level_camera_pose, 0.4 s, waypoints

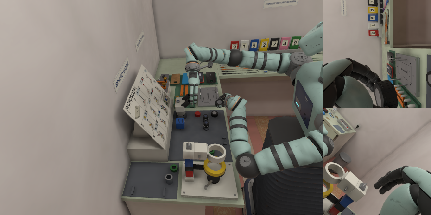R 80 523 710, -6 96 -27, -18 -27 -94, 60, tips 13 3 104, 17 76 105, 3 76 105. L 241 712 899, -52 69 50, -49 23 -84, 36, tips 12 -15 104, 18 -63 105, 4 -63 105. Base. Camera 1681, -8 62 78, 99 12 0
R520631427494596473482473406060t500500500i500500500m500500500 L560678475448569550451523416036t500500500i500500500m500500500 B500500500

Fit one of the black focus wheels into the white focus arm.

R520631428494596473482473406060 L556644464452564560470551420021t501480495i499514497m500507498
